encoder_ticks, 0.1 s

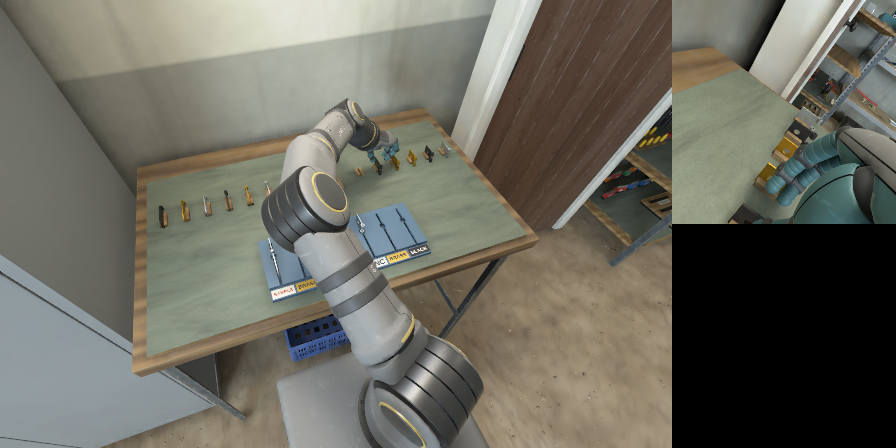R joints 152 -57 121 79 9 44 83, 594 -182 59, 23 -7 -97, 0 -100 7, 20, tips 13 23 105, 20 56 105, 6 56 105. Torso joints 508. Base. Camera 11 135 623, 58 -20 -79, -32 -95 0
3772,1402,3424,2944,2155,2548,2989,20,13,23,105,20,56,105,6,56,105,508,0,0,2048

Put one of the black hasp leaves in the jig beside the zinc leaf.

3771,1401,3423,2944,2157,2545,2989,21,13,22,105,20,56,105,6,56,105,508,0,0,2048
